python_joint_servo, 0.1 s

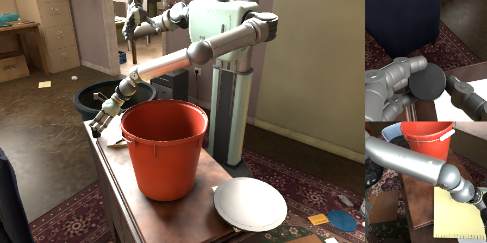R joints 31 63 27 144 -84 24 -159, 409 -204 419, 50 71 -50, 79 -61 -8, 126, tips 0 -75 145, 23 74 147, 0 74 147, -23 74 147. L joints 80 -16 -113 46 -31 -17 -160, 705 -234 44, 59 -36 -72, -62 -77 -12, 37, tips 0 29 145, 23 -8 146, 0 -26 146, -23 -16 146. Torso joints 704. Camera 1313 753 697, -68 -54 -50, -63 78 1
right.servo_j([0.535, 1.093, 0.471, 2.522, -1.461, 0.411, -2.771])
right.gripper.move(0.126)
right.move_thumb(0.000, -0.075, 0.145)
right.move_index(0.023, 0.074, 0.147)
right.move_middle(0.000, 0.074, 0.147)
right.move_ring(-0.023, 0.074, 0.147)
left.servo_j([1.394, -0.283, -1.981, 0.797, -0.541, -0.297, -2.793])
left.gripper.move(0.037)
left.move_thumb(0.000, 0.029, 0.145)
left.move_index(0.023, -0.008, 0.146)
left.move_middle(0.000, -0.026, 0.146)
left.move_ring(-0.023, -0.016, 0.146)
torso.move(0.704)

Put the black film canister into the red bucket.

right.servo_j([0.536, 1.094, 0.469, 2.523, -1.460, 0.410, -2.769])
left.servo_j([1.461, -0.231, -1.948, 0.900, -0.590, -0.313, -2.759])
left.gripper.move(0.023)
left.move_thumb(0.000, 0.021, 0.143)
left.move_index(0.023, -0.003, 0.145)
left.move_middle(0.000, -0.024, 0.145)
left.move_ring(-0.023, -0.011, 0.144)
